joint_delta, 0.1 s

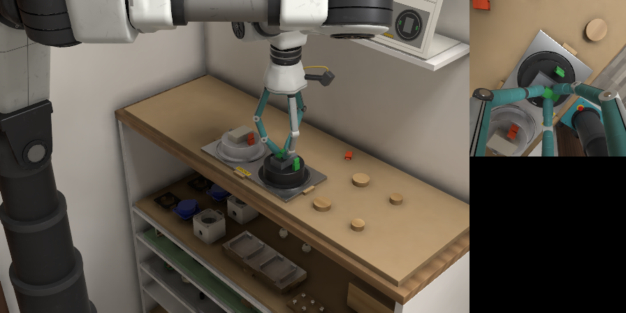R joints 95 51 -121 124 77 -66 -111, 467 -204 947, 0 0 -100, -100 -10 0, 13, tips 0 -12 199, 12 8 200, -10 6 199. Torso joints 497. Base. Camera -375 -1000 1688, 56 63 -55, 74 -67 -2

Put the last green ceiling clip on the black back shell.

R495498499498494503503488t500505498i491496497m509496497
